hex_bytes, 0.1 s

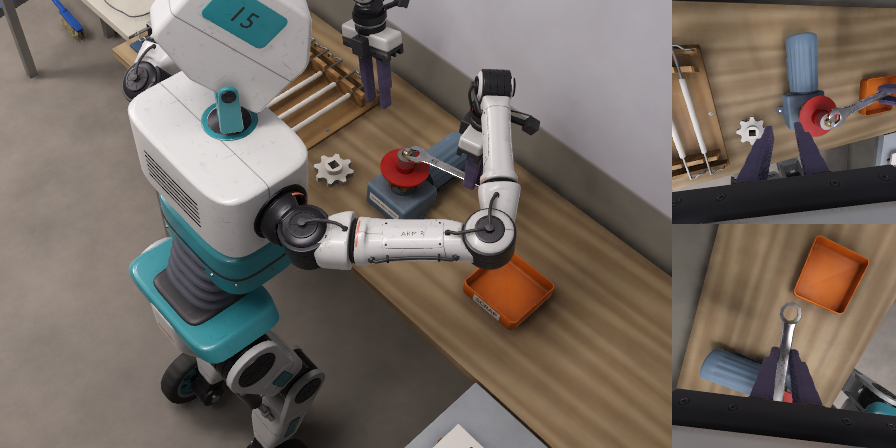R 314 1311 1112, 0 100 0, -54 0 -84, 19. L 121 1264 1291, 14 96 -23, 69 -26 -68, 34. Base. Camera 1495, 2 80 60, 100 -2 0

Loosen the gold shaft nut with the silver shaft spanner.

7DA80D7FC800800800FF7800800800800800800BBC800800800
